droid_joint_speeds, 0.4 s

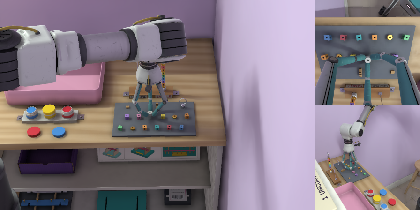R joints 80 28 -120 89 80 -55 -32, 574 -130 33, 0 0 -100, -15 99 0, 15, tips 0 -13 199, 13 7 199, -12 7 199. Torso joints 501. Base. Camera -436 -1002 1231, 58 48 -66, 63 -78 -2

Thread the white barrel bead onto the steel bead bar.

[0.26, -0.21, 0.17, -0.08, 0.32, -0.29, -0.04, 0.93, 0.000, 0.000, 0.000, 0.000, 0.000, 0.000, 0.000, 0.000, 0.000, -0.004, 0.000, 0.000, 0.000]
